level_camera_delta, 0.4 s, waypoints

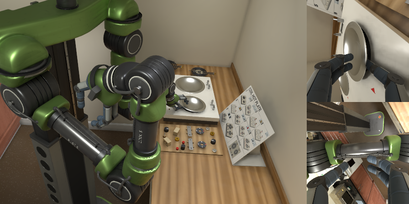R -130 452 523, -40 88 24, 75 47 -47, 40, tips 0 -29 145, 12 28 146, -12 28 146. L 268 1089 1379, 72 55 41, -49 83 -27, 22, tips 0 20 145, 12 -18 146, -12 -18 147. Base. Camera 2049, 4 62 79, 100 -6 0

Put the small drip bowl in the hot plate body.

R500500500500500500499t500499500i500501500m500501500 L489501493500500500505t500505501i500500500m500499500 B500500500
